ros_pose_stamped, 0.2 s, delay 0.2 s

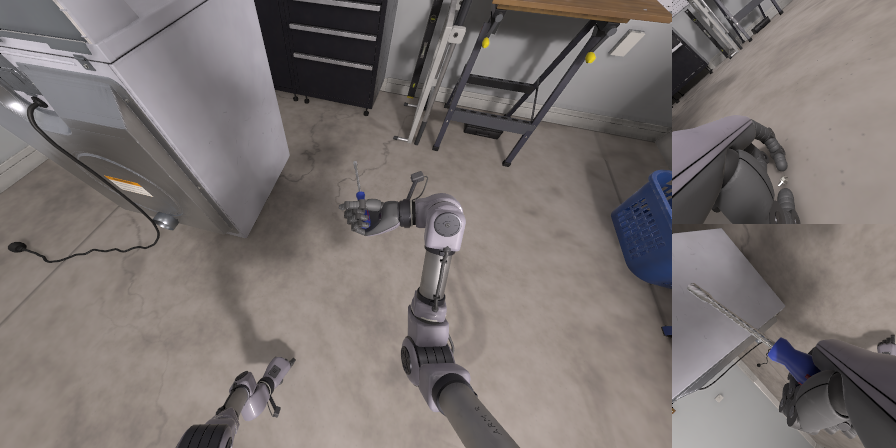R 529 -9 694, 5 94 33, 16 31 -94, 0, tips 19 63 106, 21 39 65, 5 38 65, -11 33 58, -27 36 53. L 167 210 -5, 0 0 -100, -86 50 0, 10, tips 16 -29 106, 22 -63 108, 5 -44 65, -12 -42 57, -27 -39 53. Base. Head 0 60. Camera 226 0 1127, 50 0 -87, 0 -100 0
right_pose: {position: {x: 0.5288, y: -0.0086, z: 0.6943}, orientation: {x: -0.580, y: -0.026, z: -0.079, w: 0.810}}
right_gripper: {position: 0.0000}
right_thumb: {thumb_x: 0.0189, thumb_y: 0.0634, thumb_z: 0.1061}
right_index: {index_x: 0.0214, index_y: 0.0390, index_z: 0.0649}
right_middle: {middle_x: 0.0050, middle_y: 0.0384, middle_z: 0.0649}
right_ring: {ring_x: -0.0108, ring_y: 0.0328, ring_z: 0.0582}
right_little: {little_x: -0.0268, little_y: 0.0356, little_z: 0.0527}
left_pose: {position: {x: 0.1670, y: 0.2098, z: -0.0046}, orientation: {x: 0.499, y: -0.867, z: 0.002, w: 0.000}}
left_gripper: {position: 0.0099}
left_thumb: {thumb_x: 0.0159, thumb_y: -0.0286, thumb_z: 0.1064}
left_index: {index_x: 0.0224, index_y: -0.0627, index_z: 0.1076}
left_middle: {middle_x: 0.0050, middle_y: -0.0441, middle_z: 0.0649}
left_ring: {ring_x: -0.0116, ring_y: -0.0416, ring_z: 0.0572}
left_little: {little_x: -0.0274, little_y: -0.0385, little_z: 0.0527}
base: {forward: 0.0000, left: 0.0000, turn_left: 0.000}
head: {pan: 0.001, tilt: 1.046}

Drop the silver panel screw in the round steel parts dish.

right_pose: {position: {x: 0.5291, y: -0.0084, z: 0.6949}, orientation: {x: -0.580, y: -0.026, z: -0.080, w: 0.810}}
right_gripper: {position: 0.0004}
right_thumb: {thumb_x: 0.0253, thumb_y: 0.0840, thumb_z: 0.0875}
right_index: {index_x: 0.0208, index_y: 0.0351, index_z: 0.0641}
right_middle: {middle_x: 0.0050, middle_y: 0.0422, middle_z: 0.0602}
right_ring: {ring_x: -0.0108, ring_y: 0.0343, ring_z: 0.0565}
right_little: {little_x: -0.0267, little_y: 0.0368, little_z: 0.0519}
left_pose: {position: {x: 0.1670, y: 0.2109, z: -0.0036}, orientation: {x: 0.499, y: -0.866, z: 0.000, w: -0.001}}
left_gripper: {position: 0.0057}
left_thumb: {thumb_x: 0.0158, thumb_y: -0.0316, thumb_z: 0.1068}
left_index: {index_x: 0.0224, index_y: -0.0605, index_z: 0.1080}
left_middle: {middle_x: 0.0050, middle_y: -0.0441, middle_z: 0.0654}
left_ring: {ring_x: -0.0116, ring_y: -0.0426, ring_z: 0.0571}
left_little: {little_x: -0.0274, little_y: -0.0396, little_z: 0.0517}
base: {forward: -0.0001, left: 0.0001, turn_left: 0.000}
head: {pan: 0.001, tilt: 1.045}
